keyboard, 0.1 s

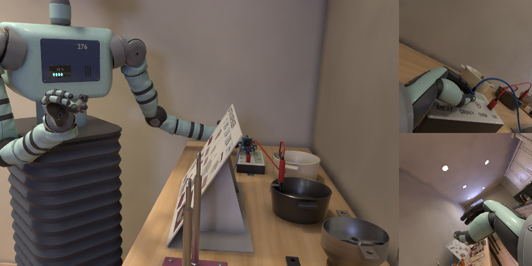R -248 122 742, 81 -14 -57, -55 -52 -65, 26, tips 13 20 104, 18 59 106, 4 59 105. L 200 378 1370, 3 13 -99, -100 7 -2, 8, tips 13 -27 105, 17 -48 105, 6 -48 106. Base. Camera 438, 1 23 97, 100 -4 0

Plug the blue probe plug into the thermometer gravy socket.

L> a1 f1 x8 middle 0 -1 1
